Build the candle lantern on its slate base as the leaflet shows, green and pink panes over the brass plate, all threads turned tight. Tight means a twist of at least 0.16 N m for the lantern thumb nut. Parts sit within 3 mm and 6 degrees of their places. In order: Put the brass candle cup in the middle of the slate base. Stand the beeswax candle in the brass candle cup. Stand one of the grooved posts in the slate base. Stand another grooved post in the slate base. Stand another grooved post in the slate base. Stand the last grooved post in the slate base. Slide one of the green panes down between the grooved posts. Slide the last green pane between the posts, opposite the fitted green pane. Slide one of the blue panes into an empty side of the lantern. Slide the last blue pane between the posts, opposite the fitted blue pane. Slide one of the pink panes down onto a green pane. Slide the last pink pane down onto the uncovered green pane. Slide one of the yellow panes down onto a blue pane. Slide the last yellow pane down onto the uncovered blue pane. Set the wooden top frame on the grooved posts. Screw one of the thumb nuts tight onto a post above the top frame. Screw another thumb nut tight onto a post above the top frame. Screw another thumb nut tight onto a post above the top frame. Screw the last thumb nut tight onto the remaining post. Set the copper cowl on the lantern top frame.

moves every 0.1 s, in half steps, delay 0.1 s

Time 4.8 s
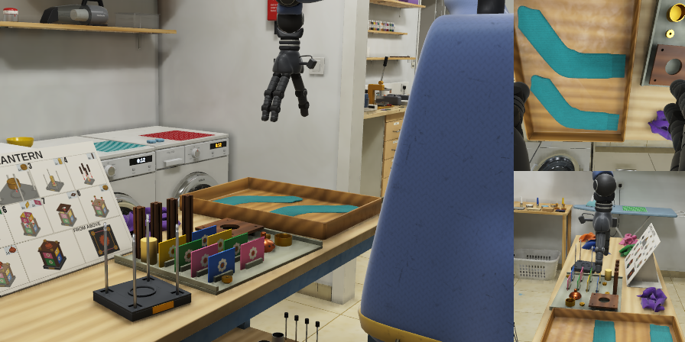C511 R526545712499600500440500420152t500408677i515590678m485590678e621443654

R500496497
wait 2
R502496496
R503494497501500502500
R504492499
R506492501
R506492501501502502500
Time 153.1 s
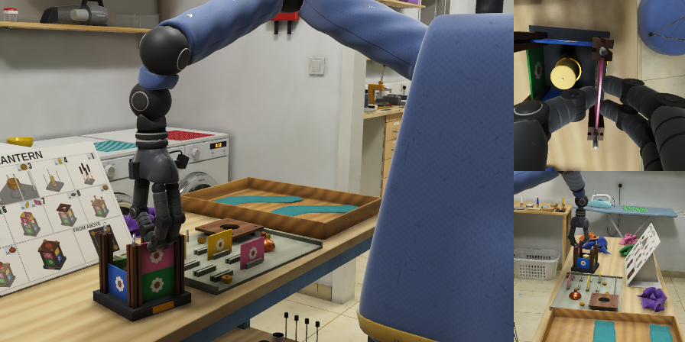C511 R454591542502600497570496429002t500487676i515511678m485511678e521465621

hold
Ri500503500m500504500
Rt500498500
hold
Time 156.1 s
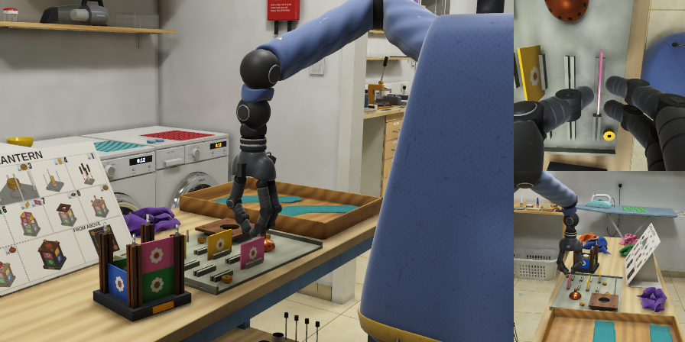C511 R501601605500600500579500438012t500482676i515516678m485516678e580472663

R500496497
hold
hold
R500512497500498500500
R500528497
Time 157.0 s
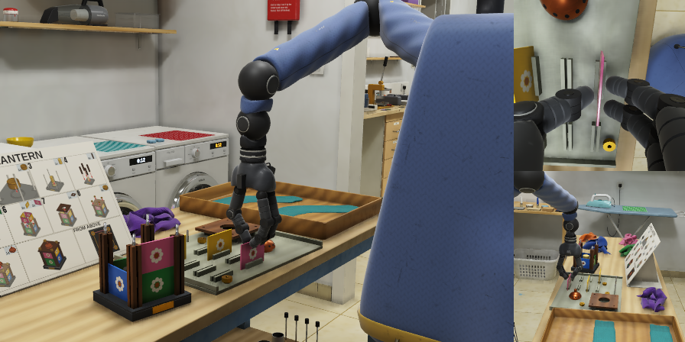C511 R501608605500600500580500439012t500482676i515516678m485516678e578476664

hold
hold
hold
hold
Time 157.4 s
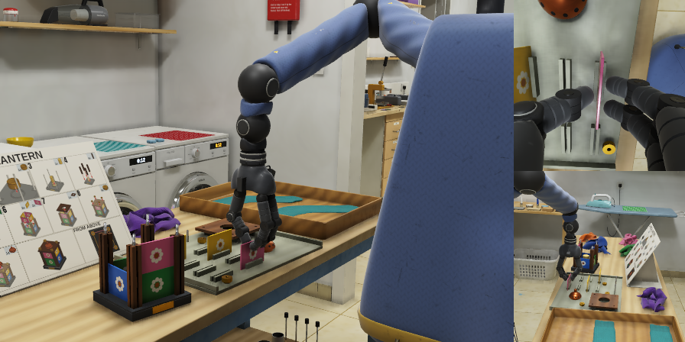C511 R501609605500600500580500440012t500482676i515516678m485516678e578477665

Rt500505500i500496500m500495500
hold
Rt500505500i500496500m500495500
Rt500505500i500496500m500495500
Rt500505500i500496500m500495500
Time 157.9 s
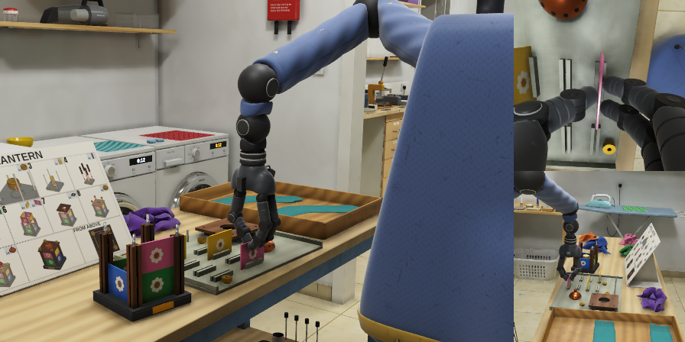C511 R501609605500600500580500440002t500487676i515512678m485512678e578477665

Rt500499500i500496500m500499500
Rt500503498i500498499m500497498
Rt500510495i500494497m500492496
Rt500516493i500491496m500489495
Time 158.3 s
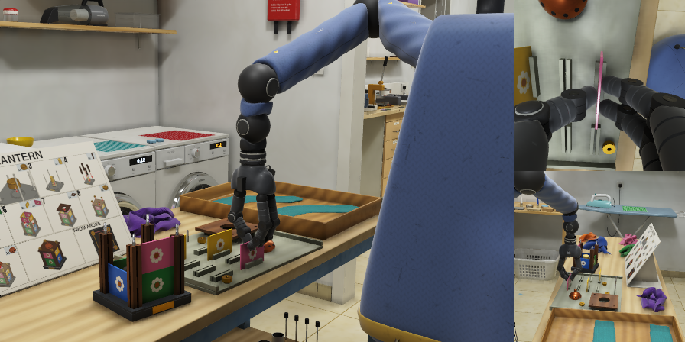C511 R501609605500600500580500440001t500487677i515510678m485510679e578477665

Rt500516493i500490496m500488495
R500486497
R500470497i500490495e513482497
R491450492e508468491
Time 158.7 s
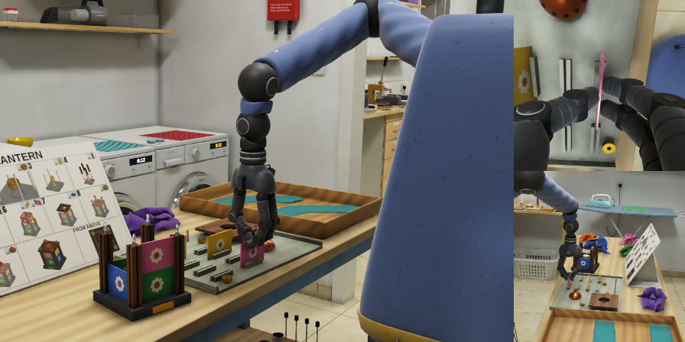C511 R501608605500600500580500440000t500490676i515510678m485510678e578476664

R475434479500502500500e493462482
R455428467500504500500e473460473
R439432457499506498500e454464465
R429436450499506498500e443466461
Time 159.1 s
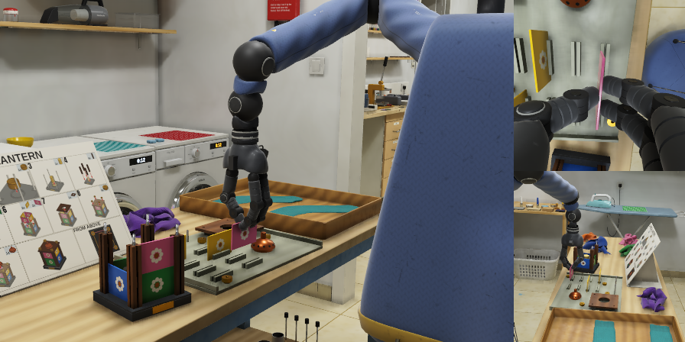C511 R494595600500600500579500438000t500490676i515510677m485510678e576468660

R426442447499504498500e434472456
R425444445499504498500e436472456
R424444443499506498500
R424446444500506500500
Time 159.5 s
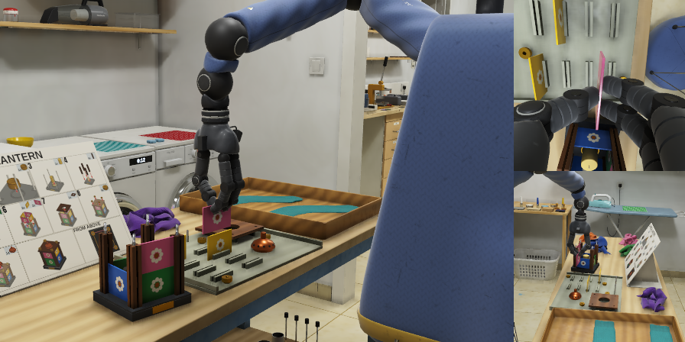C511 R479583590502600499576498435000t500490676i515510677m485510678e563461651

R425446442500504500500
R425446445500504500500e442476447
R425446445500506500500e442476444
R424448443498506501500e444480443
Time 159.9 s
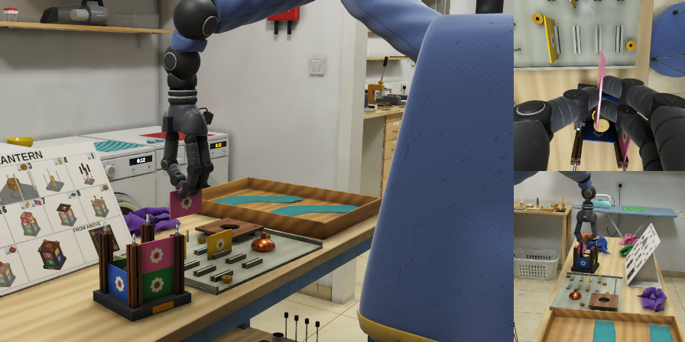C511 R463572578502600498574497433000t500490676i515510677m485510678e550455640

R424448443498506501500e444484443
R422450442498504501500e444480434
R419456442500504500500e447460415
R430480448500504500500e448472423
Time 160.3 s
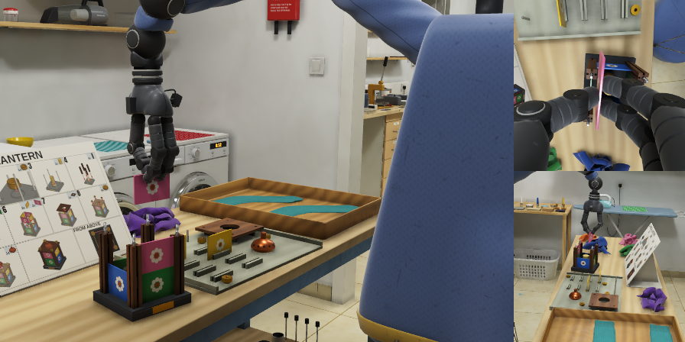C511 R447562567502600497571496430000t500490676i515510677m485510678e538450627

R450516461500504500500e453506458
R474546480e464532490
R489550493
R500534497
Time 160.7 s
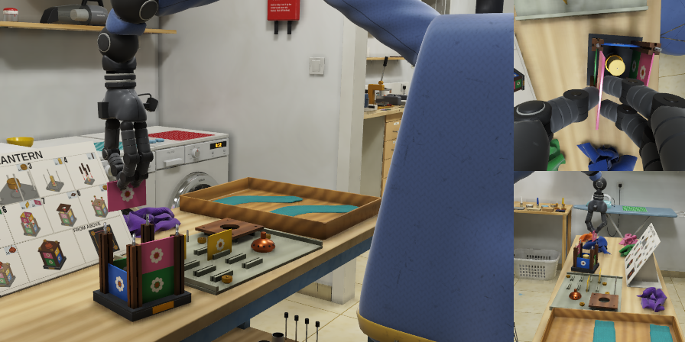C511 R437565560503600497570496428000t500490676i515510677m485510678e528448615

hold
hold
hold
hold
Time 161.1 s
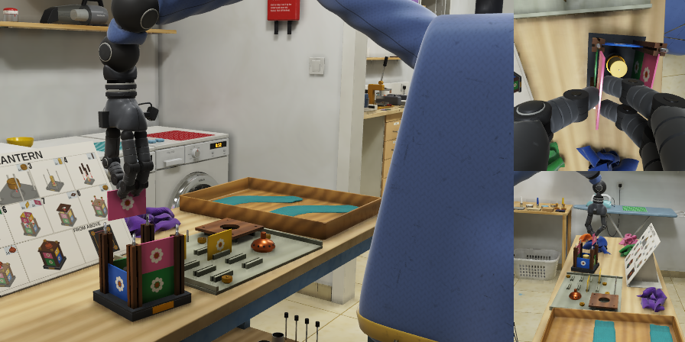C511 R437569560503600497570496429000t500490676i515510677m485510678e527451616

R499500498498500501500
R498504501495498504500
R500506503495496504500
R500508500
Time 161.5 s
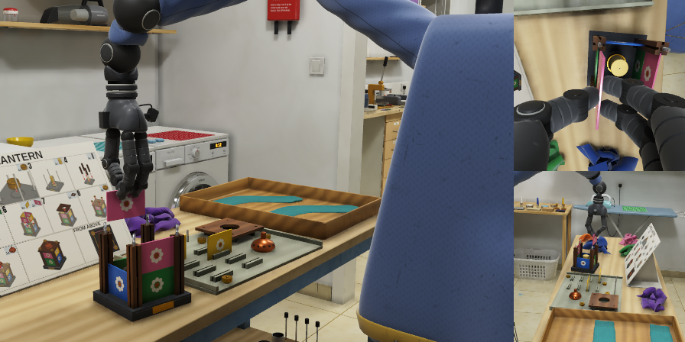C511 R437570561501600495570496429000t500490676i515510677m485510678e528452618

R500508497
R501508494
R500508497
R500508497
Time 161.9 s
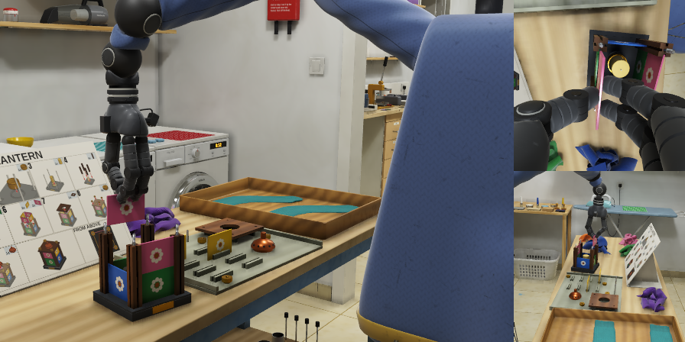C511 R437572561501600494571495430000t500490676i515510677m485510678e528453619

R500508497
R502508496
R502508496
R500508497
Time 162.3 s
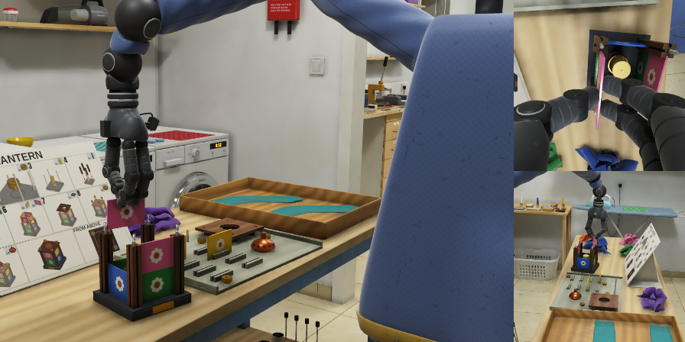C511 R437574561501600494571495430000t500490676i515510677m485510678e527455620

R500508497
R500510497
R500510497
R500508497
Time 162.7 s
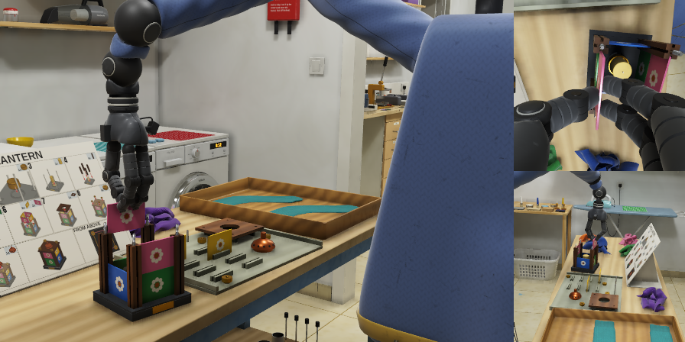C511 R437577561501600494571495430000t500490676i515510677m485510678e526456620

R500506497
hold
hold
hold
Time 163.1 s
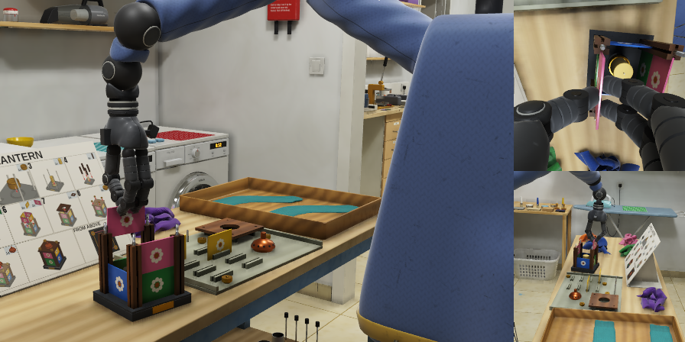C511 R437578561501600494571495430000t500490676i515510677m485510678e526457620

R502512496
R502530496
R500548497e484528503
R499552498
R500544497
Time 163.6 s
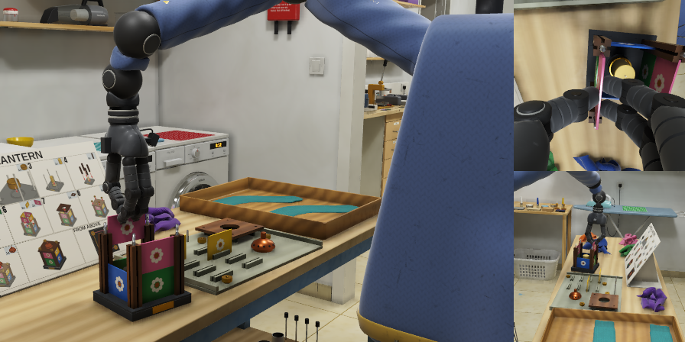C511 R437582561501600494571495430000t500490676i515510677m485510678e524460621

R502528496
R502512496
hold
hold
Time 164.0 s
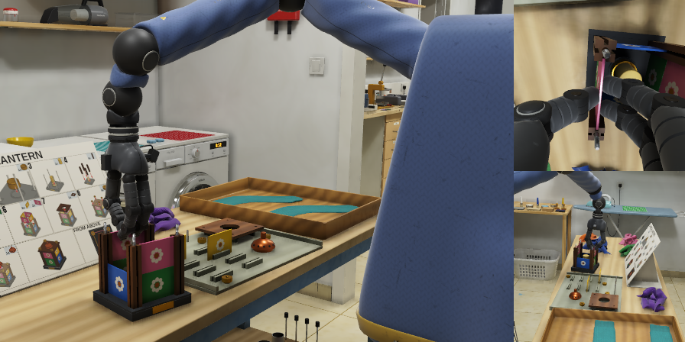C511 R437591561501600494571495430000t500490676i515510677m485510678e522464622

hold
Rt500510495i500492497m500490496
Rt500503499i500497499m500497499
Rt500499500i500501500m500501500
Rt500498500i500502500m500502500
Rt500497500i500503500m500503500
Rt500496500i500504500m500504500
Rt500495500i500505500m500505500
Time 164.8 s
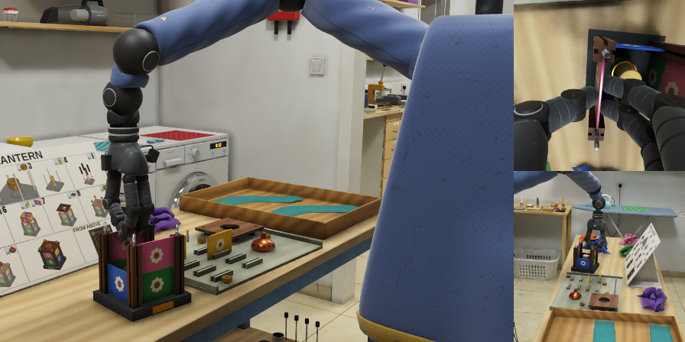C511 R437591561501600494571495430003t500487676i515513677m485512678e522464622

Ri500502501
R500498497i500501501
hold
hold
hold
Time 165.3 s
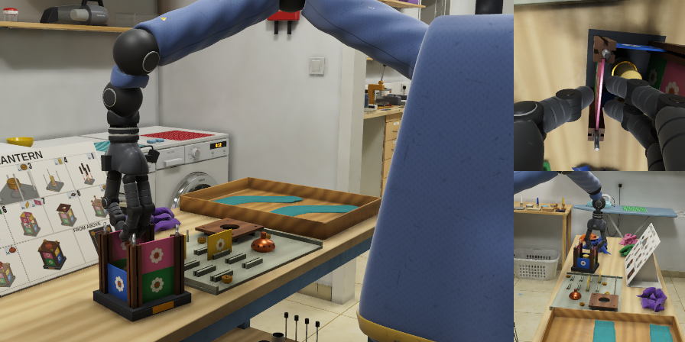C511 R437591561501600494571495430012t500482676i515516678m485517678e522464622

R500494497
R500478497
R500456497
R500428497
R503412503e525450490
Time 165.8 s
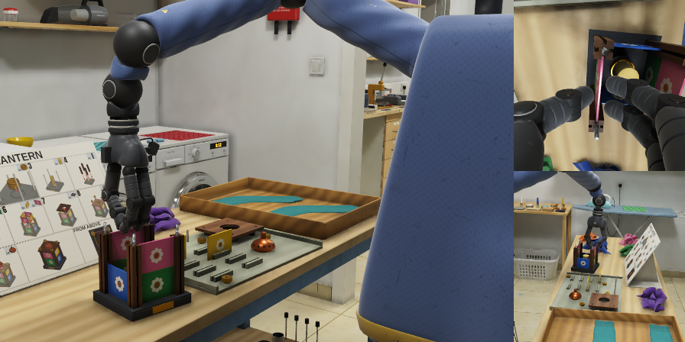C511 R437585561501600494571496430012t500482676i515516678m485517678e523462621

R516432533502498499500
R530468566503496500500
R537508591503494500500
R538528595503492500500e543510550
